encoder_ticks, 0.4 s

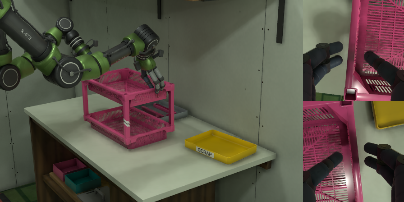R joints -27 34 71 37 -84 90, 650 128 234, 34 10 -93, 37 -93 3, 32, tips 0 -25 146, 12 24 147, -12 24 147. L joints 39 -5 125 45 -102 82, 446 400 232, 39 20 -90, 40 -92 -3, 32, tips 0 25 146, 12 -24 147, -12 -24 147. Torso joints 732. Base. Camera 257 -1595 758, 20 93 -31, 98 -22 -2
1744,2440,2861,2464,1096,3076,32,0,-25,146,12,24,147,-12,24,147,2489,1991,3465,2559,886,2976,32,0,25,146,12,-24,147,-12,-24,147,732,0,0,2048

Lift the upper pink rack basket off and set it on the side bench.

1740,2453,2790,2468,1146,3043,32,0,-25,146,12,24,147,-12,24,147,2474,1991,3416,2547,931,2949,32,0,25,146,12,-24,147,-12,-24,147,732,0,0,2048
